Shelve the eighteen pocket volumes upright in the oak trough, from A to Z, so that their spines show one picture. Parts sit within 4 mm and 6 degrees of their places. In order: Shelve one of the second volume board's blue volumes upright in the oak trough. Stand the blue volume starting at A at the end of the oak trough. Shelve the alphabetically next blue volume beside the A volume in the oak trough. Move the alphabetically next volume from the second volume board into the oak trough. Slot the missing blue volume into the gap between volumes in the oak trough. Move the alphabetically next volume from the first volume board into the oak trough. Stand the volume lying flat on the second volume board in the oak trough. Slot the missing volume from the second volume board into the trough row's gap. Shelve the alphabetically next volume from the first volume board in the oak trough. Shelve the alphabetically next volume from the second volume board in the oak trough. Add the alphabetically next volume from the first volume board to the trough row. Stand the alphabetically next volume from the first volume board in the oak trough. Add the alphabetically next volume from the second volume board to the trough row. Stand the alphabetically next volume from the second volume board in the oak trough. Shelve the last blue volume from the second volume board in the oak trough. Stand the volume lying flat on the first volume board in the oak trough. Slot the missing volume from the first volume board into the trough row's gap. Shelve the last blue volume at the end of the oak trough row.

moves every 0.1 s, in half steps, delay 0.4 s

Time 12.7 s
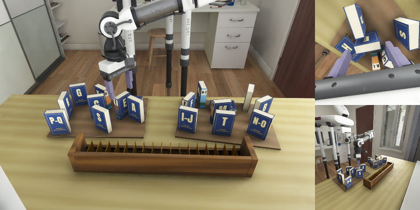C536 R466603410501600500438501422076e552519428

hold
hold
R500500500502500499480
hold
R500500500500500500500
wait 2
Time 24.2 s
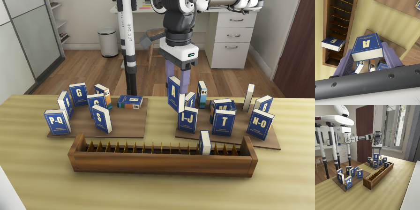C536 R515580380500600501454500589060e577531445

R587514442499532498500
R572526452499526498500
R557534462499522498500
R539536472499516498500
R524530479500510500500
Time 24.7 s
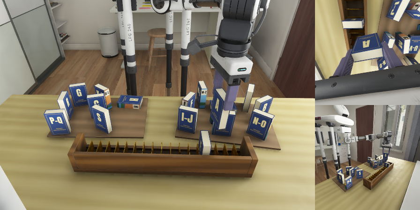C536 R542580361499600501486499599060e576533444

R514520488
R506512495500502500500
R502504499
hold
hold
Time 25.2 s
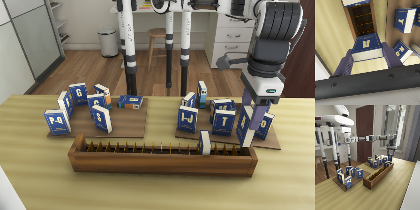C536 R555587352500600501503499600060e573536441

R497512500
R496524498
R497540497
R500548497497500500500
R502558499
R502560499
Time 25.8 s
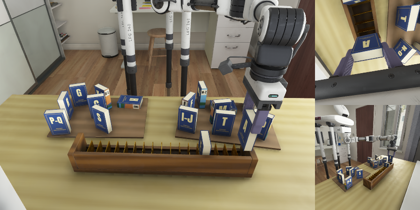C536 R556589352500600501504499600060e573537440

R502552499
R500542500
R500522500
hold
hold
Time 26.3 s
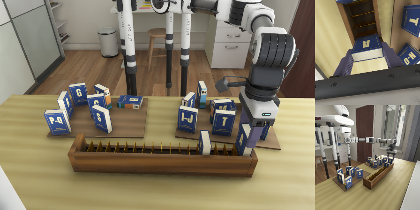C536 R556602351500600500504500600060e573544441

R500502500500500500516
hold
hold
hold
hold
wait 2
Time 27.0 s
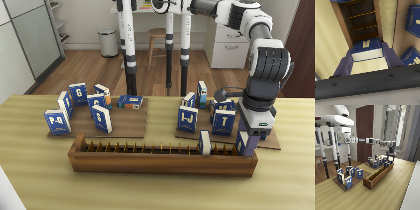C536 R556607351500600500504500600060e573546441

hold
R500486500
R500470500
R503450503500504500500
R509444514500508500500
R524456537500522500500
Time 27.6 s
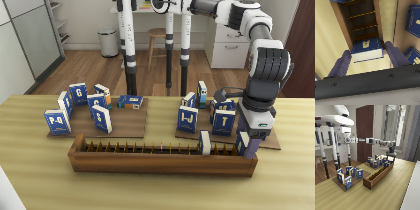C536 R556608351500600500504500600076e573546441

R542480562502536499500e549498558
R561496587503552500500
R572502604503562500500
R577504613501568502500
R577506616500568500500
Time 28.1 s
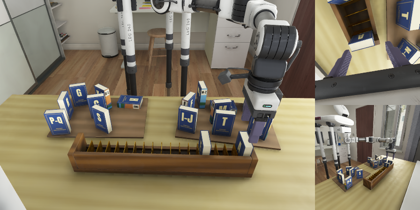C536 R559597356500600500514500599076e576541444

R574510613500566500500
R572514607502564499500
R559516589503554500500
R544512568503540500500
R526508541501524502500
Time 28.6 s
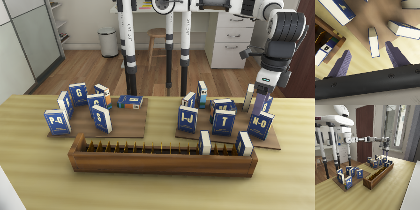C536 R577597382500600500564500577076e592543469

R514504520500512500500
hold
hold
R500500500
hold
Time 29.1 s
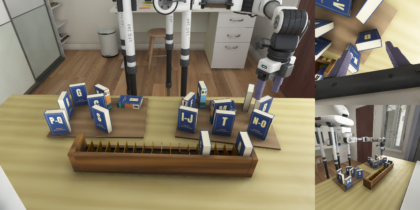C536 R589600400499600500587501549076e598544489

hold
R500522500
R500542500
R500550500
R500538500
R500522500
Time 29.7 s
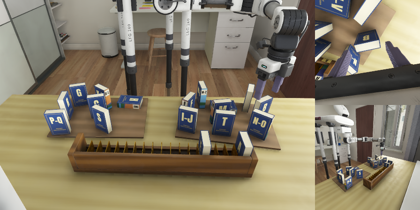C536 R589600400499600500587500549076e598544490

hold
hold
hold
R500500500501500502480
hold
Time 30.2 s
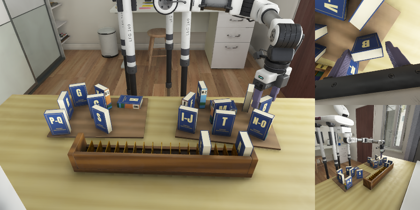C536 R589610400499600501587500549076e598548490

hold
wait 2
R500500500500500500493
hold
hold
R500488500
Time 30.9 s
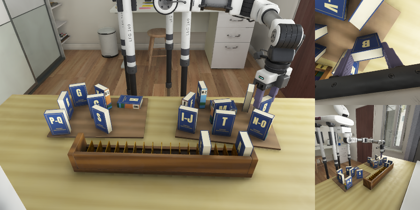C536 R589610400499600501587501549060e598548490

R500472500e500494500
R500434500
R499402498500498500500
R492378491500494497500
R480380480502486499500
R460408453500472500500
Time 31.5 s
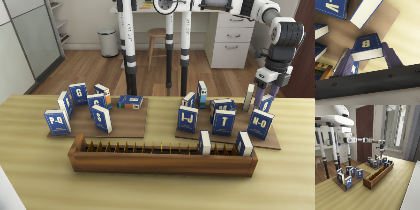C536 R589607400499600501587501549060e598548490

R440444425500456500500
R421474404500444500500
R414492395500438500500
R412498393500436500500
R415502396499436498500
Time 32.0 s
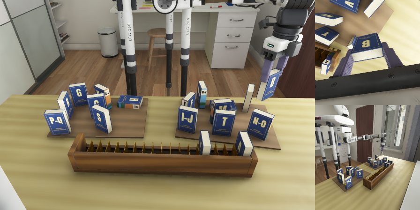C536 R585581396499600501582500557060e597534484

R421504404497442500500
R432506413497448500500
R446510430500458500500
R456514445499466498500
R469514461499476498500
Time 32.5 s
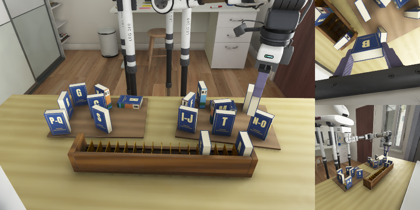C536 R564578370499600502542498591060e585530457

R481512474499484498500
R490508488500492500500
R495504494498496501500
hold
hold
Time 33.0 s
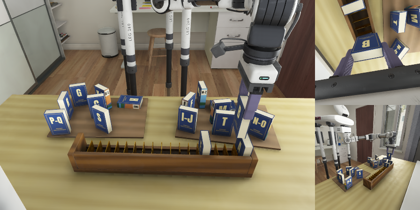C536 R551581354500600501509499600060e573530441

hold
R500520500
R500540500
R500560500
R500564500
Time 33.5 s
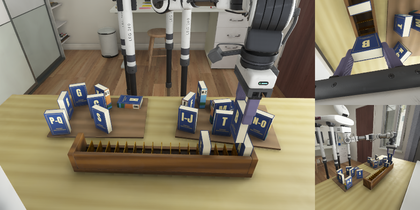C536 R549582352499600501505499600060e571531440

R499568498
R500562497
R500556497
R500548500
R500538500
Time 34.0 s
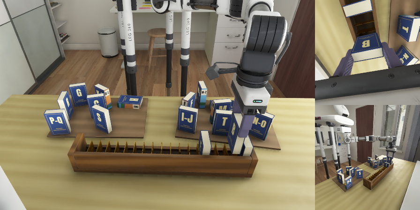C536 R549594352499600501505499600060e572536440

R500528500
R500514500
hold
R500500500
hold
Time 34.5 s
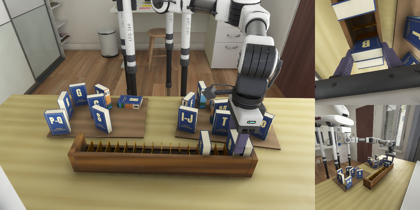C536 R549606352500600501505499600060e572543439

hold
R500502500500500500516
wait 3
R500500500
hold
hold
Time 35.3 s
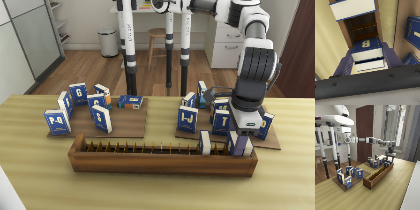C536 R549608352499600500505500600061e572544439

hold
R500484500
R497464503500502500500
R481438511500508500500
R458426522500514500500e506470508
R421440540500526500500
R392470558500538500500
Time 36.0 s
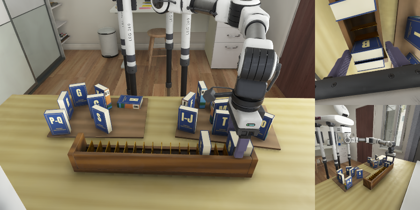C536 R549607352499600501505499600076e572543440

R374492568503544500500
R369500571503546500500
R365502572501548502500
R365502572500548500500
R365502572500548500500
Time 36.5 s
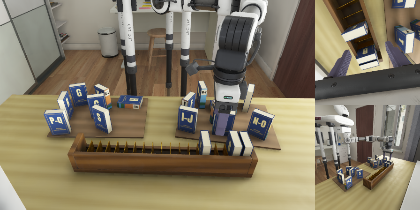C536 R535593359500600500522500598076e574537442

R365502572501546502500
R365502572501546502500
R365500572501546502500
R365502572501548502500
R366508571501548502500e423510450
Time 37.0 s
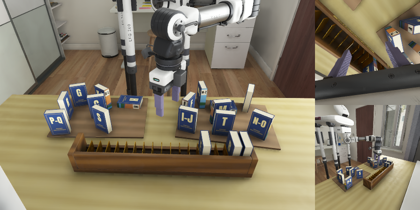C536 R502593377500600500559499581076e570536438

R366518571500546500500e412514449
R372524569500544500500e407518453
R389528560501538502500
R414526547501530502500
R448520528500518500500
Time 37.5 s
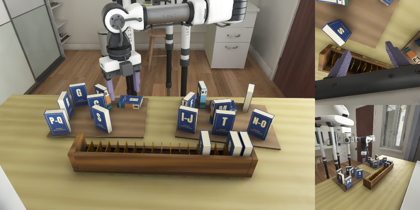C536 R469594396500600501586499551076e555536426

R473510515500510500500
hold
hold
hold
R500520500498500501500
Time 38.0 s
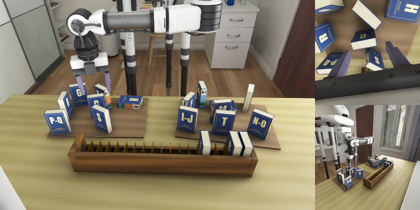C536 R444600410501600501597499523076e535540418

R499542498
R500550500
R500538500
R500522500
hold
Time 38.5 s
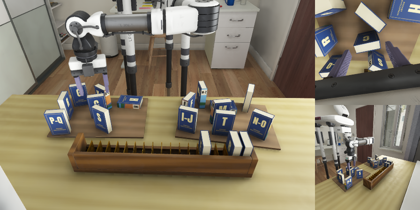C536 R443603410500600501598500521076e534541417

hold
hold
R500500500500500500480
hold
hold
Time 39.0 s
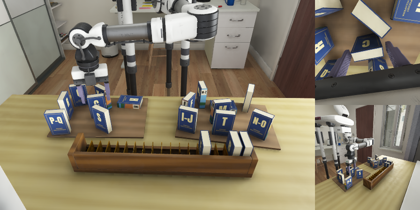C536 R443610410500600501598500521076e534545417

hold
hold
hold
R500500500500500500493
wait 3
R500488500
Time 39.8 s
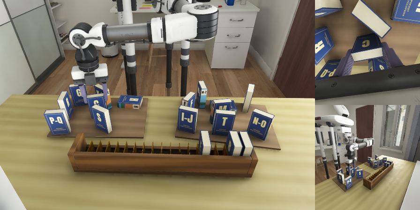C536 R443610410500600501598500521060e534545417

R500470500
R506432498500498500500
R515398493500494500500
R537378479500486500500
R562380465500476500500
R588400449500468500500
R604424441500460500500
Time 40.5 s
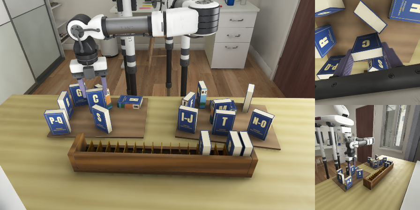C536 R444601410500600501597500522060e534541417

R616458433500456500500
R622482431500454500500e579504543
R625498431502454499500e569510541
R624500429502454499500
R624500429499454498500
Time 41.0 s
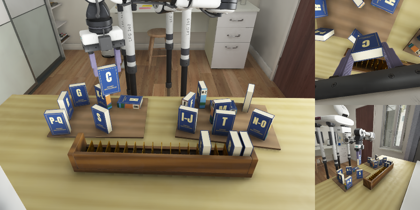C536 R463576399499600500589500546060e548528424

R624500429499454498500
R624500429499454498500
R624500429499454498500
R622500431499456498500
R619500433500456500500
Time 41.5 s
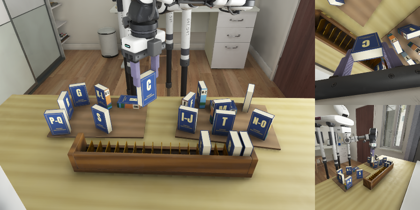C536 R494575381499600501563500577060e564529434

R610502438500460500500
R598508443499462498500
R581518453499470498500
R564524461499476498500
R545528473499484498500
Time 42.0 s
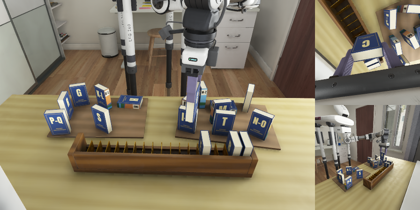C536 R524575363499600501529499596060e571529440

R530524483499488498500
R515516490
R506508495498496501500
R502504499
R500502500500500500500
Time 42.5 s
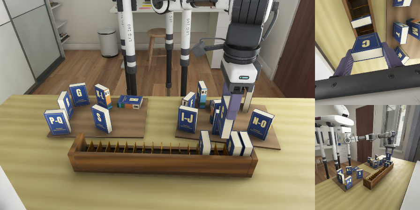C536 R542580353500600500507500600060e570531439

hold
hold
hold
R500518500
R500538500
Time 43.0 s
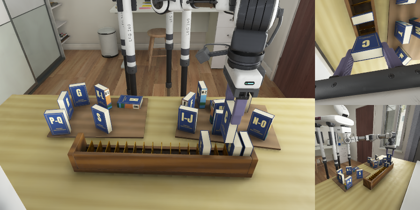C536 R543582352500600500504500600060e571532439

R500558500501500502500
R500564500
R502566499
R500562497
R500556497
R499548498
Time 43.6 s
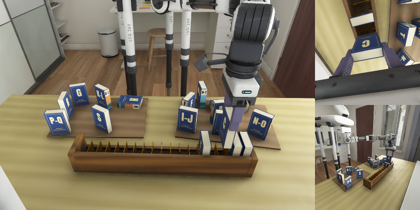C536 R543589352500600500505500600060e571535439

R500538500
R498528501
R500516500
hold
hold
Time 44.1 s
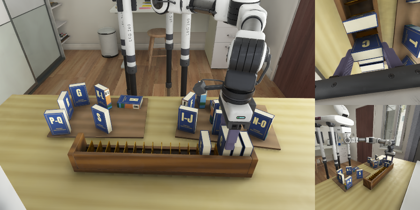C536 R543604352499600501505499600060e571543438

hold
R500500500500500500516
hold
hold
hold
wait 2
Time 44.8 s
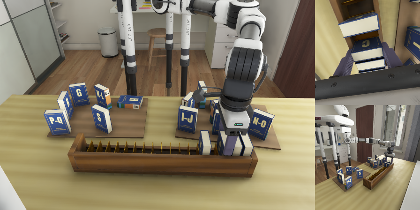C536 R543608352499600500505500600060e571545438

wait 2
R500486500
R501468502
R504446507
R509438516500502500500
R525452542500508500500
R545478572500512500500
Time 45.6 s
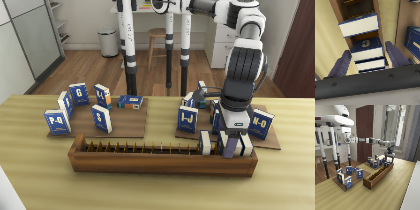C536 R543607352499600501505500600076e571544438

R563494599500516500500e575502591
R570498614500520500500e577508610
R575500623500520500500
R576502624501520502500
R576506624503520500500
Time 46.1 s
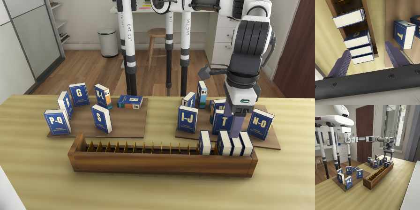C536 R548596360500600500509500600076e578539446

R575508623503522500500
R575514623502522499500
R573518617500520500500
R560520599501516502500
R545516575501512502500
